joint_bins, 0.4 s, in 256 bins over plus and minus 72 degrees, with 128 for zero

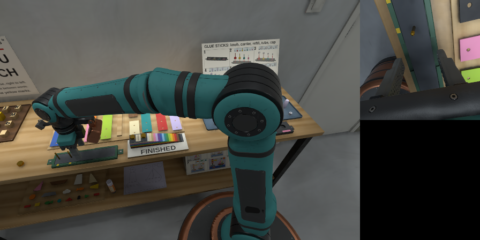R joints -57 11 100 0 69 152, 437 580 834, 0 0 -100, 100 -8 0, 52. Camera -89 344 1448, 67 -21 -71, -27 -96 2

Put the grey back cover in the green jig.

128 127 126 128 131 128 121
